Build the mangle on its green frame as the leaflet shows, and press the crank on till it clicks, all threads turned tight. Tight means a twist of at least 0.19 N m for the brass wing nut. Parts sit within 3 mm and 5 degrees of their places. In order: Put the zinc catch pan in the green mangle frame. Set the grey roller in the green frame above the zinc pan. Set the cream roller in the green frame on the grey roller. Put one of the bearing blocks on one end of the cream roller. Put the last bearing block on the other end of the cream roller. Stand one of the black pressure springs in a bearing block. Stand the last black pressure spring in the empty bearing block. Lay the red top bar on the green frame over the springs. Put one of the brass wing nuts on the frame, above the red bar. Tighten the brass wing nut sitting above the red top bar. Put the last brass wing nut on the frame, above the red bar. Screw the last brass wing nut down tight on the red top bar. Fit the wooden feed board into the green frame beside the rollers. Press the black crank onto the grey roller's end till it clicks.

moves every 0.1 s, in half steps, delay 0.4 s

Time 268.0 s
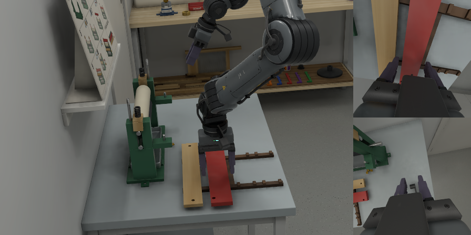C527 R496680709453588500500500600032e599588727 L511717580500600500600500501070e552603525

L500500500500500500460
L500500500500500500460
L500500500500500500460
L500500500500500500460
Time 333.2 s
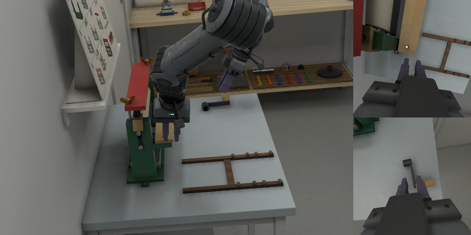C527 R523709708450587497494500600026e556594761 L480688584490594531599510503019e522583506

L448520486524502494500
L468514498516500496500
L482508514508500498500
L492504528
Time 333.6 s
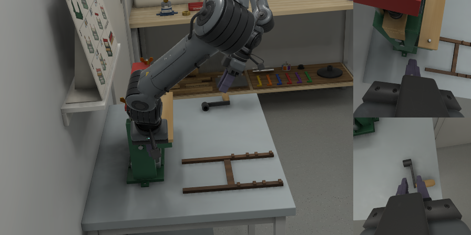C527 R523709708450587497494500600026e556594761 L465696577497585553600503502000e516586510

L498502534
L500502524
hold
hold
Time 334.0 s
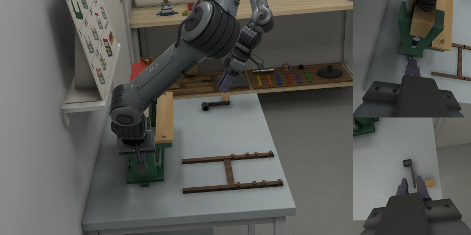C527 R523709708450587497494500600026e556594761 L458698578499579562600500501000e510591516

hold
hold
hold
hold
